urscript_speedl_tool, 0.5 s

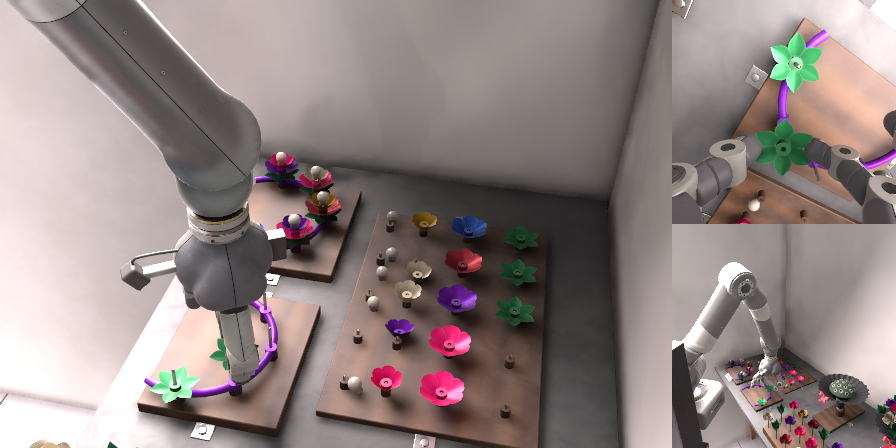R -116 672 649, 0 100 3, -29 -3 96, 38, tips 0 -32 176, 30 94 176, 0 29 178, -30 95 176. Base. Camera 1565, 0 61 79, 100 0 0

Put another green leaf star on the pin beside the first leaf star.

speedl(in_tool([0.004, 0.002, 0.000, 0.00, 0.00, 0.00]), a=5)
rq_move(217)
set_thumb([0.000, 0.000, 0.000])
set_index([0.000, 0.000, 0.000])
set_middle([0.000, 0.000, 0.000])
set_ring([0.000, 0.000, 0.000])
set_base([0.000, 0.000, 0.000])
